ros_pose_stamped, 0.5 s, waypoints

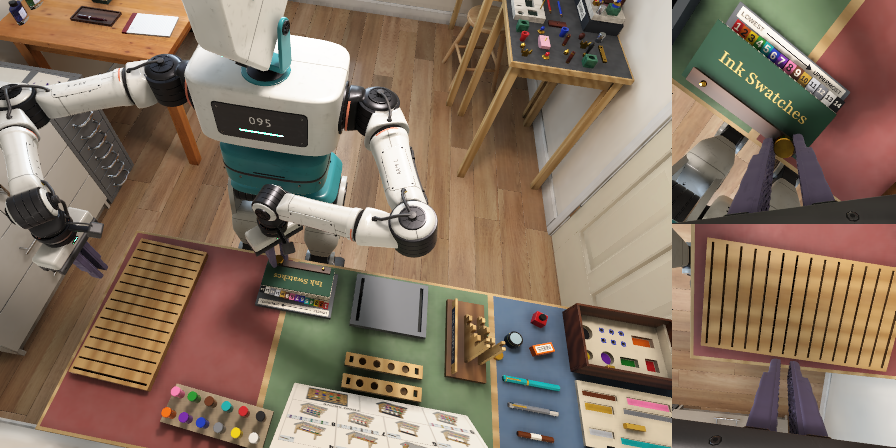R 433 -341 156, 0 0 -100, 100 -5 0, 10. L 293 52 87, 0 0 -100, 72 -70 0, 24. Base. Camera 743 226 1032, -53 -4 -85, -16 99 5
right_pose: {position: {x: 0.4331, y: -0.3408, z: 0.1563}, orientation: {x: 0.723, y: 0.691, z: 0.000, w: 0.000}}
right_gripper: {position: 0.0103}
left_pose: {position: {x: 0.2932, y: 0.0520, z: 0.0870}, orientation: {x: 0.921, y: 0.390, z: 0.001, w: 0.000}}
left_gripper: {position: 0.0238}
base: {forward: 0.0000, left: 0.0000, turn_left: 0.000}

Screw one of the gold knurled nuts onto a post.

right_pose: {position: {x: 0.4332, y: -0.3410, z: 0.1560}, orientation: {x: 0.723, y: 0.691, z: 0.000, w: 0.000}}
left_pose: {position: {x: 0.2935, y: 0.0517, z: 0.0851}, orientation: {x: 0.980, y: 0.199, z: 0.001, w: 0.000}}
left_gripper: {position: 0.0008}
